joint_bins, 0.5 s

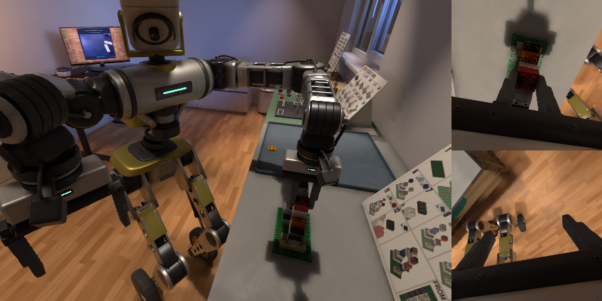R joints -11 116 17 123 115 -80 37, 332 -327 225, 0 0 -100, 0 -100 0, 110. L joints 95 21 -94 82 95 -88 -1, 492 69 147, 0 0 -100, -88 -48 0, 31. Torso joints 328. Base. Camera 641 -339 520, -60 61 -51, 71 70 1

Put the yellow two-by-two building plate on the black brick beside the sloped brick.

128 128 128 128 128 128 128 255 132 129 131 129 130 124 129 99 128 128 128 128
